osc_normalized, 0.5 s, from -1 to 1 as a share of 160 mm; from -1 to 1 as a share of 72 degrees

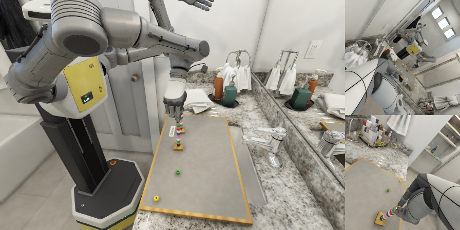R 600 -124 165, 0 0 -100, -7 -100 0, 0, tips 17 39 133, 18 56 134, 7 48 68, -11 46 60. L 609 230 551, 50 -85 -19, -77 -53 35, 104, tips 9 10 133, 25 -112 135, 7 -113 135, -11 -113 131. Base. Camera 716 -609 512, -23 80 -55, 97 26 -2

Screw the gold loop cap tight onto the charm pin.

[0.000, 0.000, 0.000, 0.000, 0.000, 0.000, 0.82, -0.004, -0.029, 0.007, -0.008, 0.056, 0.005, 0.001, -0.007, 0.060, 0.000, -0.012, 0.053, 0.000, 0.000, 0.000, 0.000, 0.000, 0.000, -1.00, 0.000, 0.000, 0.000, 0.000, 0.000, 0.000, 0.000, 0.000, 0.000, 0.000, 0.000, 0.000, 0.000, 0.000, 0.000]
